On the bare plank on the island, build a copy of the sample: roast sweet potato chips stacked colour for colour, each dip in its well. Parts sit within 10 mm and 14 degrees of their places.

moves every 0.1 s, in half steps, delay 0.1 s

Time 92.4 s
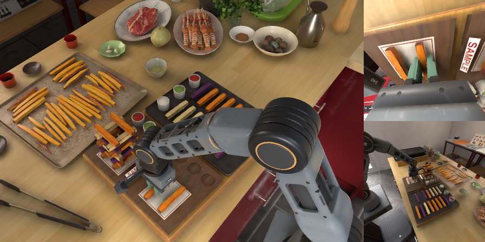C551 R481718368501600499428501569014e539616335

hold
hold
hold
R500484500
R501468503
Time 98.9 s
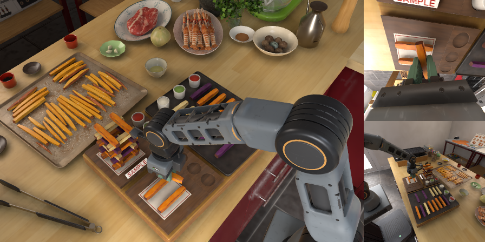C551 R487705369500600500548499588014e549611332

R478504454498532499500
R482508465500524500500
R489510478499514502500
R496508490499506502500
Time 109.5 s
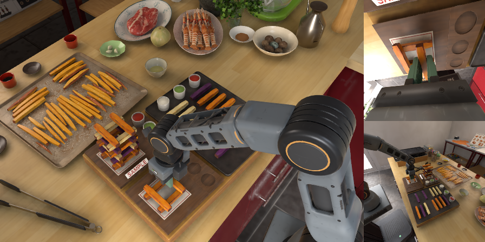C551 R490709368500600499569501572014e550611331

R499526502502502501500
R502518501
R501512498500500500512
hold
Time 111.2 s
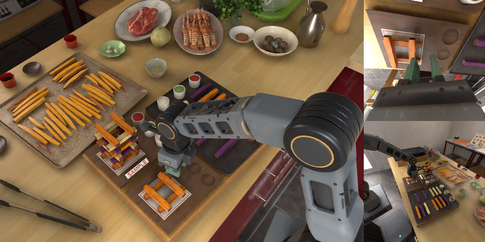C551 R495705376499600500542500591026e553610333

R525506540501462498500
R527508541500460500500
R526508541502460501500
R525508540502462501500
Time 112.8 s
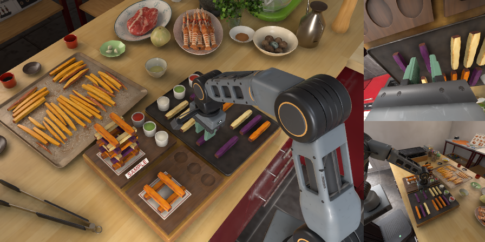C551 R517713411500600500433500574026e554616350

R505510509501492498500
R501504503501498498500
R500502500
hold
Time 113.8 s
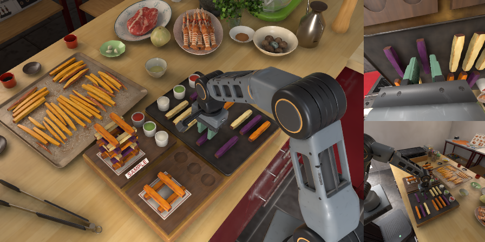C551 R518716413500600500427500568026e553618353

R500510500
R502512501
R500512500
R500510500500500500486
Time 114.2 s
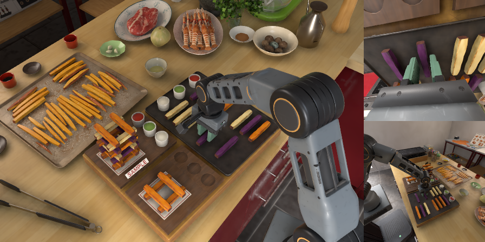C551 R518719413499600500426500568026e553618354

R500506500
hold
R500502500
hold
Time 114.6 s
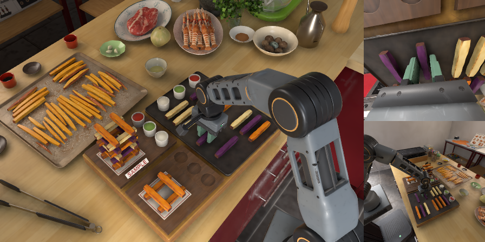C551 R518720413499600500426500568026e552619354

R500500500
hold
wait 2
R500484500
R497468497
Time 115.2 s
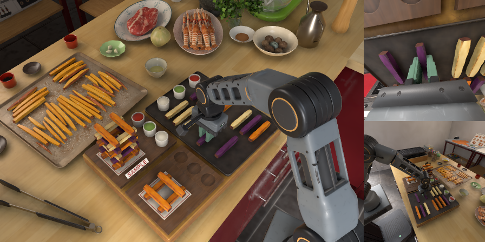C551 R518720413499600500426500568014e552619355

R489454478
R477448456
R466454434
R460466419
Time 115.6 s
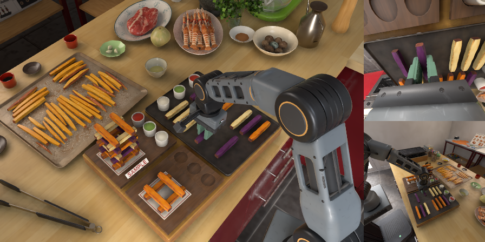C551 R515711408499600500427499568014e554615348

R456478413500502500500
R454484410
R454486410498502499500
R454486410
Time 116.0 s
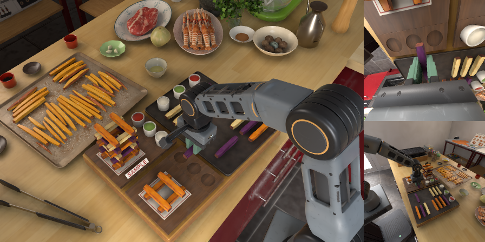C551 R506705390499600501427499568014e556610337

R454486410
R456486411
R460490419
R464496429497502501500
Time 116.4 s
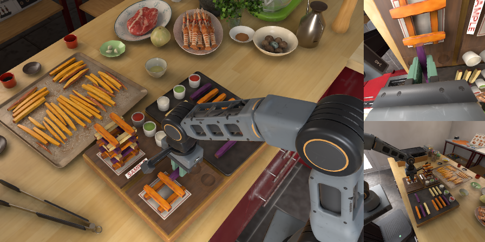C551 R497702371500600501428499569014e556608329

R472502447
R481504466
R492506484
R497508492
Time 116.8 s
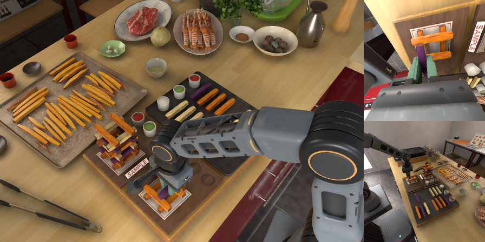C551 R491702359500600500428500570014e556608326

hold
R498502499
hold
hold
R502512501
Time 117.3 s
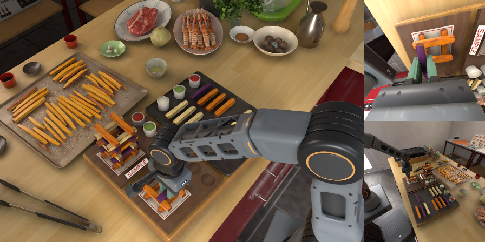C551 R490703358499600500428500570014e555608326

R502524501
R500528500
R500526500
R500518500
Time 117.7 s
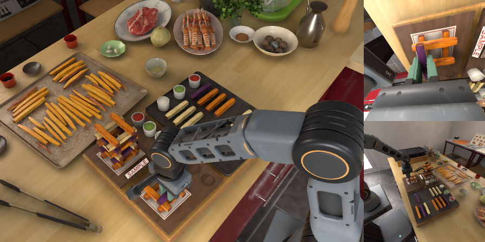C551 R490707358499600500428500570014e553609327

R500512500501500498512
hold
R500502500
hold
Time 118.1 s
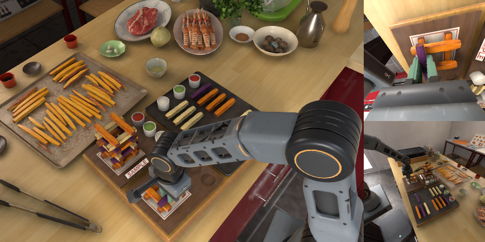C551 R490710358500600500428500569014e551610328

hold
hold
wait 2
R500484500
R501468503
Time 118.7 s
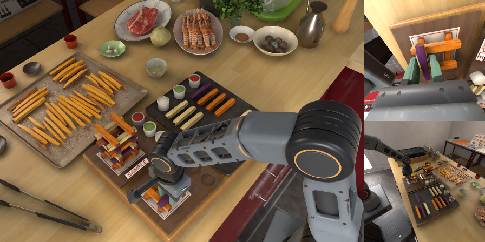C551 R490710358500600500428500569026e551610328

R514458514
R529462529
R547478549
R562498564500500500500
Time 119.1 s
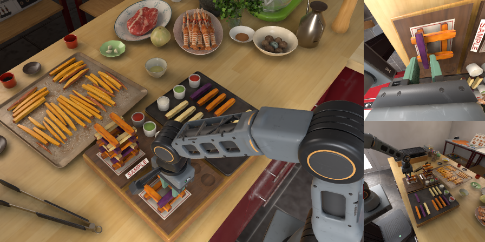C551 R493702361500600500428500569026e557608326

R568512573
R568518573
R568522573502498501500
R569524574
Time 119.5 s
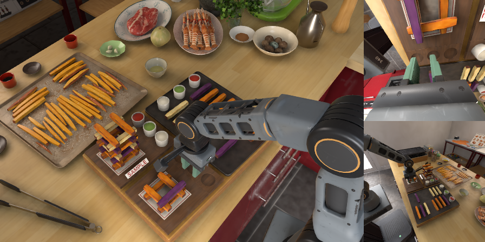C551 R507704376500600499428500569026e561608329

R571524574
R568526573
R562526566
R553524556
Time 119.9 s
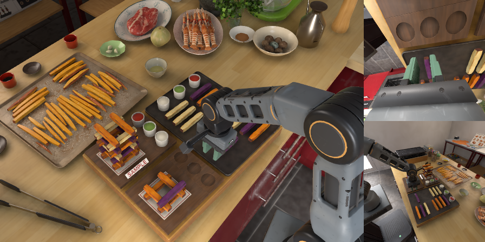C551 R522709392499600499427500569026e561609335

R539522542
R524520527
R512514513
R506510507
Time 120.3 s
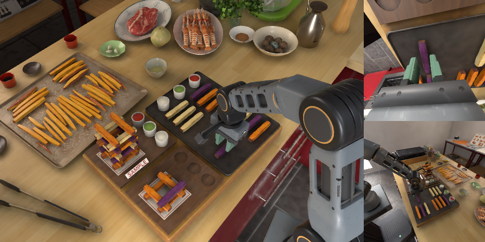C551 R531714401499600500427500569026e561611342

hold
hold
hold
hold
R500504500
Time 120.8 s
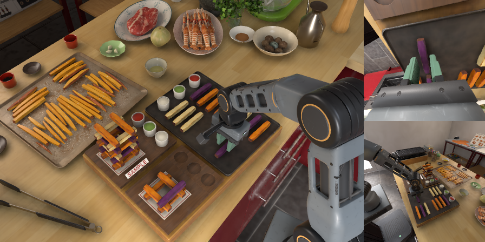C551 R532715402499600500427500569026e561611343

R500508500501498498500
R502512501
R500512500
R501510498
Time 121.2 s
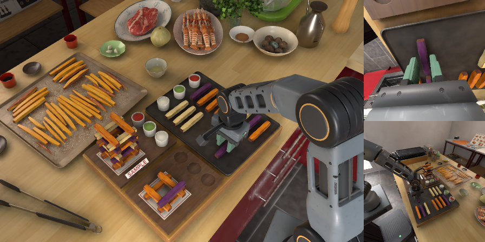C551 R532717402500600500427500568026e561612344

R501510498
R500512500
R500510500500500500486
R500506500
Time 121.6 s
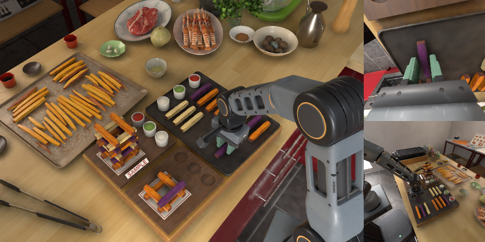C551 R532719402500600500427500568026e560612345

R500504500
hold
hold
hold
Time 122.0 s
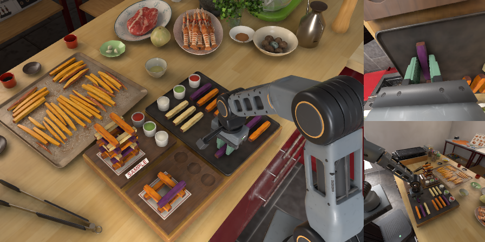C551 R532720402500600500427500568019e560613346

hold
hold
hold
R500484500
R497468497
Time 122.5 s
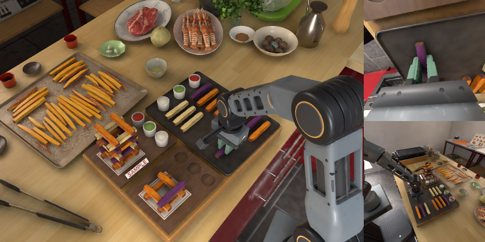C551 R532720402500600500427500568014e560613346

R480454485
R459448473500502500500
R439454460
R425466450
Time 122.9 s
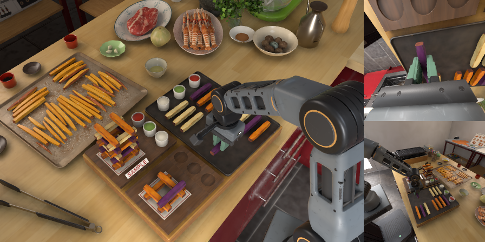C551 R526710398500600501427500569014e561610340

R418476447
R419484445
R417486445497502501500
R415486444
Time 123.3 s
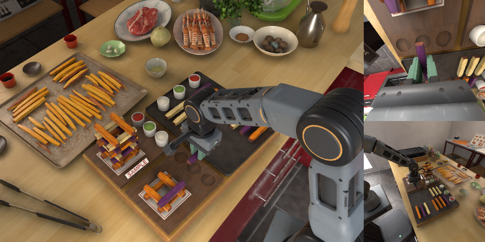C551 R508705386500600501428500569014e558609334

R417488445
R417488445
R423490449
R434496456
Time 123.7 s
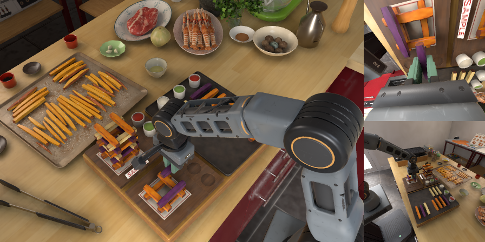C551 R490702374500600500428500569014e552610332

R452502470
R469506481
R483506489
R491506494500502500500
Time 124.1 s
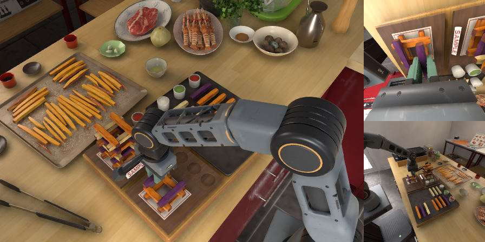C551 R481702368500600500428500570014e547612331

R498504499
hold
hold
R500500500
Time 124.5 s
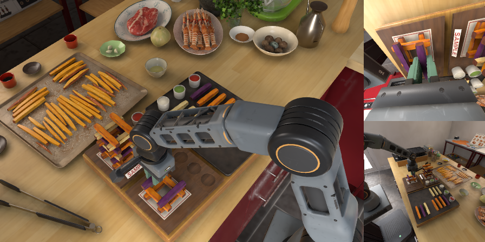C551 R481703367500600500429500570014e546612332

R500502500
R500514500
R500524500500498500500
R500528500
R500526500
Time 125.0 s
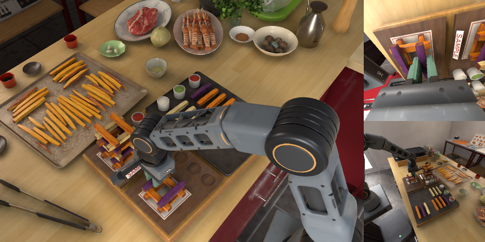C551 R480706367500600500428500570014e545613332

R500520500
R500512500500500500512
R500506500
hold
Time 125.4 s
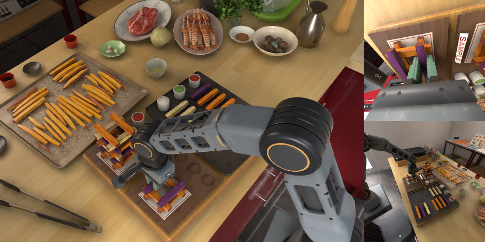C551 R480710367500600500428500569014e543614333

hold
hold
hold
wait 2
R500482500
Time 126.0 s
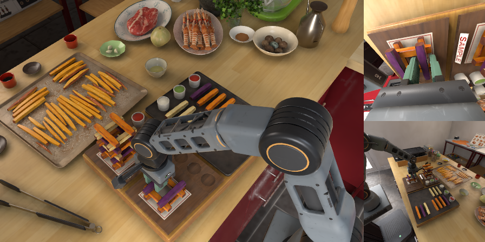C551 R480710367500600500428500570026e543614333

R502464505
R510448523
R520444547
R531462573
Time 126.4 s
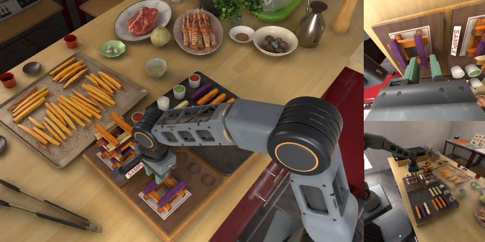C551 R482702371500600500428500570026e546613332

R540482592
R543500602
R545506602500498500500
R544512600
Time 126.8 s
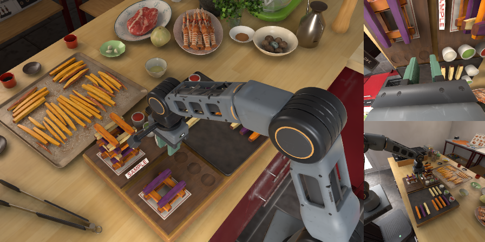C551 R490699391500600500428500569026e548613338

R543516602
R543524602
R543530597
R537542589
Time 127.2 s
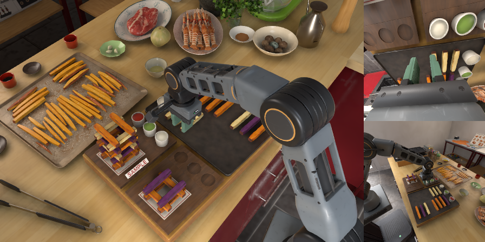C551 R500703412500600499428501569026e548618349

R531550573
R520546547
R509538525
R503528510
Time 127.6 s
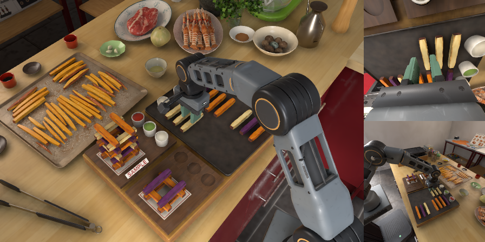C551 R506712426500600499428501569026e547625360

R501518503
hold
hold
hold
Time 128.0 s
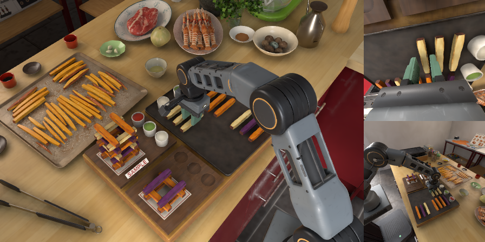C551 R506715426500600500428500569026e546627362

R500502500
R502506501
R502510501499500502500
R502512501
R502512501
